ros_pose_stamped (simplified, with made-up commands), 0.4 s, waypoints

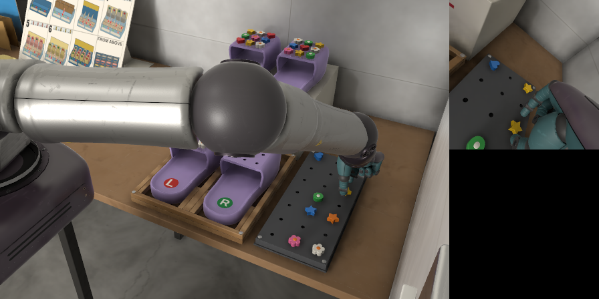R 537 -405 25, 4 0 -100, 100 -4 4, 17, tips 15 24 124, 15 70 126, 7 43 74, -10 41 66, -21 39 59. Base. Camera -233 -516 656, 71 37 -59, 46 -89 0
pose: {position: {x: 0.5367, y: -0.4052, z: 0.0254}, orientation: {x: 0.720, y: 0.694, z: 0.014, w: 0.011}}
gripper: {position: 0.0174}
thumb: {thumb_x: 0.0150, thumb_y: 0.0239, thumb_z: 0.1242}
index: {index_x: 0.0148, index_y: 0.0698, index_z: 0.1255}
middle: {middle_x: 0.0067, middle_y: 0.0429, middle_z: 0.0741}
ring: {ring_x: -0.0098, ring_y: 0.0407, ring_z: 0.0657}
little: {little_x: -0.0214, little_y: 0.0390, little_z: 0.0593}
base: {forward: 0.0000, left: 0.0000, turn_left: 0.000}

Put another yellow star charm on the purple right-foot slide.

pose: {position: {x: 0.5364, y: -0.4055, z: 0.0146}, orientation: {x: 0.720, y: 0.694, z: 0.014, w: 0.011}}
thumb: {thumb_x: 0.0150, thumb_y: 0.0237, thumb_z: 0.1242}
index: {index_x: 0.0147, index_y: 0.0695, index_z: 0.1255}
middle: {middle_x: 0.0066, middle_y: 0.0431, middle_z: 0.0743}
ring: {ring_x: -0.0098, ring_y: 0.0407, ring_z: 0.0659}
little: {little_x: -0.0215, little_y: 0.0391, little_z: 0.0591}
base: {forward: 0.0001, left: 0.0002, turn_left: 0.000}
